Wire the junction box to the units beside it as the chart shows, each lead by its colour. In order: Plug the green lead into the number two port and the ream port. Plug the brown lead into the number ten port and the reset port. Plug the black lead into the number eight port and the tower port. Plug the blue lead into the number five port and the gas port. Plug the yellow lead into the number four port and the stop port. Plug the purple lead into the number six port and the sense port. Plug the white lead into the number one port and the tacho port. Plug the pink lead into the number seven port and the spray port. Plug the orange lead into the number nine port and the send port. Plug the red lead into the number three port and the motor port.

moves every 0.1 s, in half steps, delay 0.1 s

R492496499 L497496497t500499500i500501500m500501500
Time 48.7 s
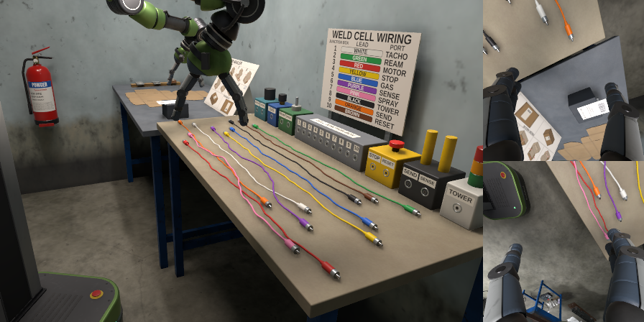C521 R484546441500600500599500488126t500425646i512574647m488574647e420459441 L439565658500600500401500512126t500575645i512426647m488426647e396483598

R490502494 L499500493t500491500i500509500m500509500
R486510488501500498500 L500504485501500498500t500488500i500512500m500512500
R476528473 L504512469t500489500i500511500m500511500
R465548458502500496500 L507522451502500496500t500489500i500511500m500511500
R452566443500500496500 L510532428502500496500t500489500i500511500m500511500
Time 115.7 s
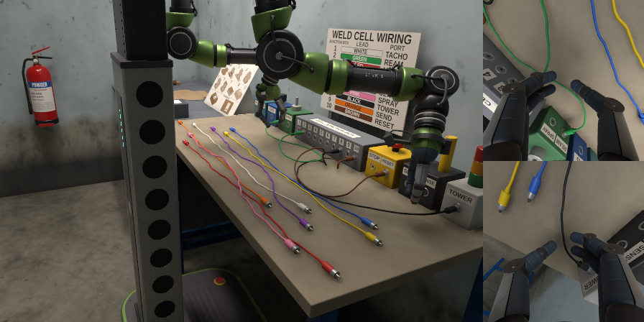C521 R598586435500600500543500590021t500481645i512519647m488518646e521515461 L529586578521597493407522529022t500520645i512481647m488481647e449516563

R459502499502546501500 L412502583501450503500
R459502499502546501500 L412502583501450503500
R459502499500546500500 L413502586501450503500
R459504499501548498500 L411506585502452505500
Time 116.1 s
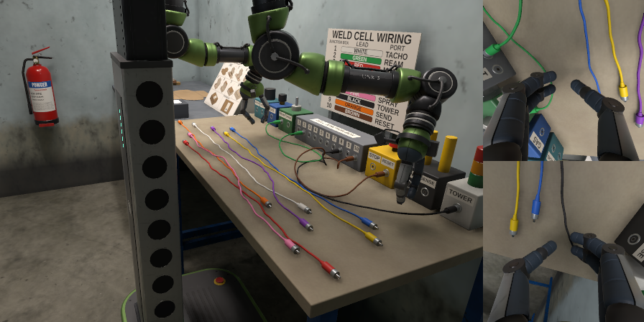C521 R592586435501600501565499576021t500481645i512519647m488518646e519515461 L515586592522598499402522502022t500520645i512481647m488481647e442515558

R451512498501548498500 L414514584500452509500
R442524498503546499500 L418524580500454511500
R436536500502540501500 L429536571498460514500
R439542499499532502500 L443544560497468516500
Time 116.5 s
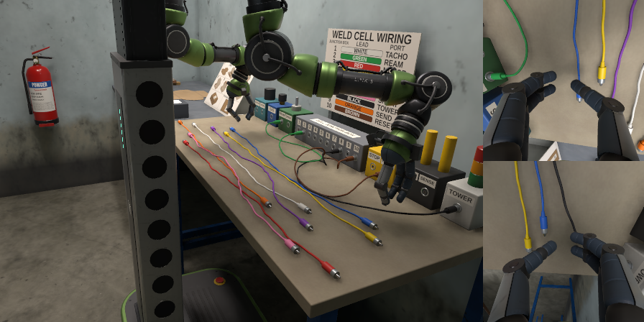C521 R584588434502600501583498556021t500481645i512519647m488518646e515516461 L501588605518598503405518476022t500520645i512481647m488481647e444515552

R448538499498522504500 L459540543497478516500
R463528499498514504500 L472530529497484512500
R478518501
R487508499 L492508507
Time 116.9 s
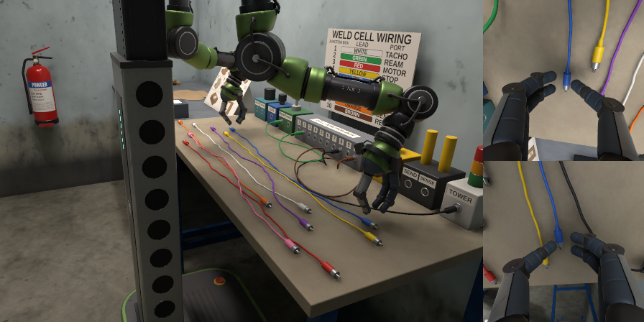C521 R576594434500600500590500543021t500481645i512519647m488518646e511516461 L493595613510599504408510461022t500520645i512481647m488481647e450516555

R494502499500502500500
hold
hold
hold
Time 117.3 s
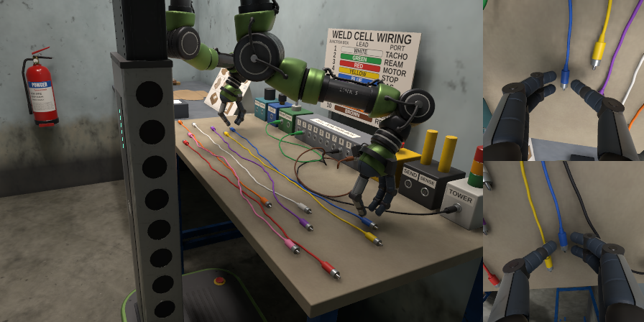C521 R574596434500600500591500542021t500481645i512519647m488518646e510516461 L493596614508600503409509460022t500520645i512481647m488481647e450516556

hold
hold
R500500500
L499500497
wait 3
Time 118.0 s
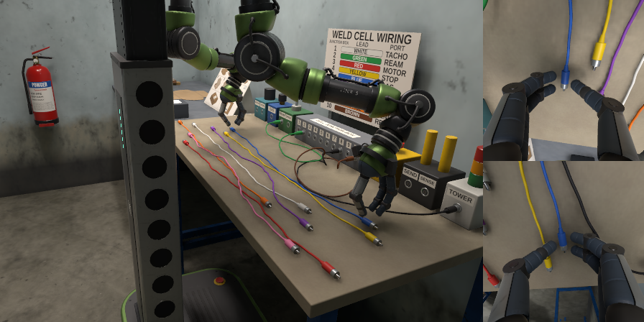C521 R575596434500600500591500542021t500481645i512519647m488518646e510516461 L493596614508600503409509460022t500520645i512481647m488481647e450516556

R496506498500496500500 L498506499498500504500
R496512498500492500500 L499516497498498505500
R495524498500490500500 L499528497496498509500
R495532498500490500500 L499536497495496511500
R495536496500492500500 L499536497495498511500
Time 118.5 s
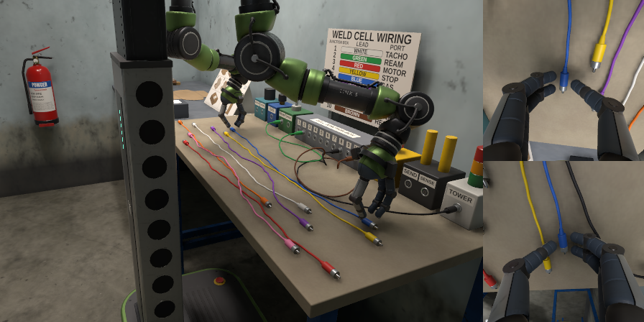C521 R574598434500600500590500545021t500481645i512519647m488518646e510516461 L493598614505600502409506459022t500520645i512481647m488481647e452516557

R496532498 L499530497496498509500
R496522498 L498518499
L498514499
Rt500503501i500496501m500497501 Lt500496500i500504500m500505500
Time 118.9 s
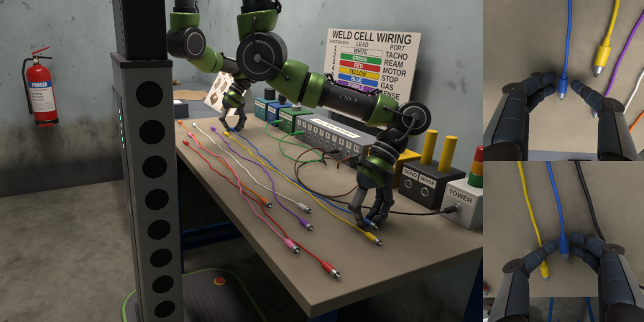C521 R574602434499600500588500548020t500481645i512518646m488518646e512516461 L493602614500600500409500458021t500520645i512481646m488481646e455516561

hold
Rt500504500m500496500
Rt500505500i500494500m500495500 Lt500496500i500504500m500505500
Rt500505500m500495500 Li500504500
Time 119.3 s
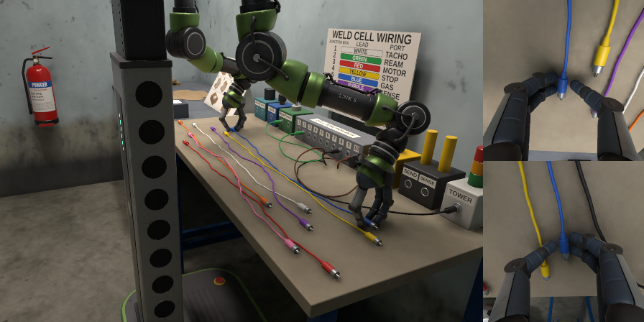C521 R574602434500600500588500548018t500482646i512517647m488516647e512516461 L493602613500600500409500458018t500519645i512484646m488484646e455516561

Rt500505500i500494500m500495500 Lt500496500i500504500m500504500
Rt500499500i500494500m500499500 Lt500496500i500504500m500504500
Rt500506498i500495498m500495498 Li500504500m500504500
Rt500518492i500486494m500486494 Lt500496500i500504500m500504500
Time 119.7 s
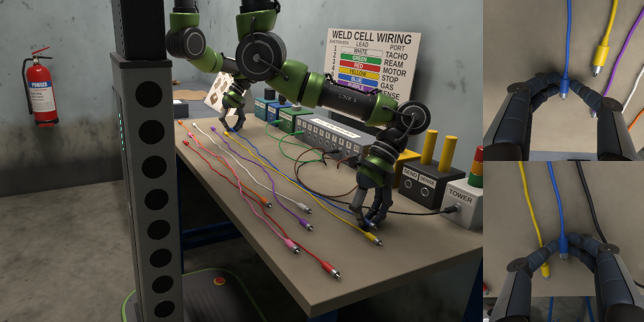C521 R574602434500600500588500548012t500484646i512514647m488513647e512516461 L492602613499600500409499458013t500518645i512487646m488487646e455516561

Rt500528485i500479490m500479490 Lt500501500i500499500m500499500
Rt500530483i500478489m500478489 Lt500489496i500507497m500507497
Rt500528484m500478489 Lt500478490i500516493m500516493
Lt500470484i500522489m500522489
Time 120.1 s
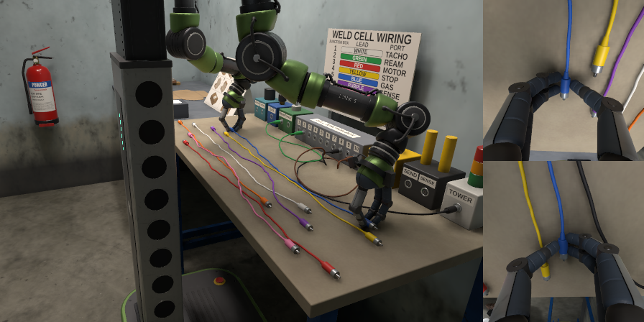C521 R574602434500600500588500548008t500487644i512512646m488512646e512516461 L492602613499600500409499458012t500518645i512489646m488489646e455516561

hold
R499504502500500500500 L500506500501500498500
R499492502 L500496500502500495500t500473486
R502470505501498498500 L502478501505500489500
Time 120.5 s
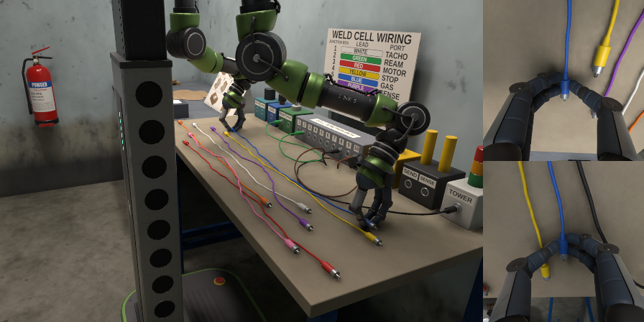C521 R574602434500600500588500548008t500487644i512512646m488512646e511516461 L493603613500600500409500458007t500515643i512490645m488491645e455516561

R503440508502498496500 L504454502507502484500
R499426526502492495500t500522489i500482492m500482492 L505434504509508480500t500479490i500517492m500517492
R491430553505480494500t500519491i500484493m500485493 L507426508509518480500t500482493i500515494m500514494
R485450583505468494500t500522489i500482492m500482492 L514438513507528485500
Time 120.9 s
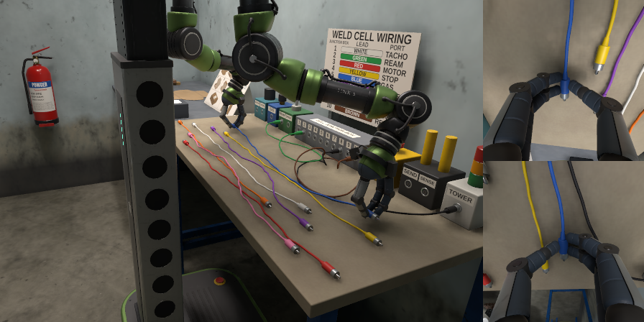C521 R575595435502600501587498549008t500487644i512512646m488512646e508516462 L494597614507600503409507459007t500515643i512490645m488491645e451516557

R482470604504462495500t500525487i500480490m500480490 L521460516502538495500t500482492
R482486614503458497500t500527485i500477489m500478489 L526480520498542504500
R482492619503456497500 L526490520498544510500
R479496620503454497500 L526494520498546514500
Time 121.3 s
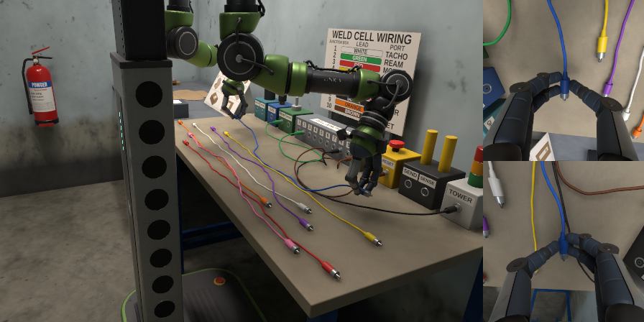C521 R573589450504600503576495565008t500487644i512512646m488512646e499516463 L497589616513599503404513476008t500515644i512490646m488490645e450516556

R479496620503454497500 L525496518498546514500
R475496618505454498500 L525496518499546513500
R478494617505454498500 L523496517500546511500
R478496617505454498500 L523494517500546509500
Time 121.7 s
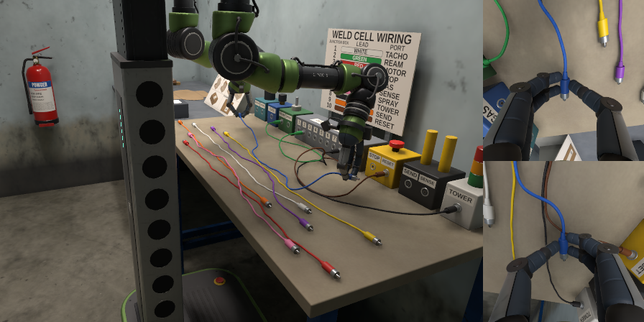C521 R570588470504600505557493582008t500487644i512512646m488512646e495516462 L501588619505600500400505502008t500515644i512490646m488490645e454516561

R479496620504454500500 L525494518502548505500
R479496620504454500500 L527494519503548503500
R479496620504454500500 L525496518503548503500
R479496620504454500500 L524496520502548501500
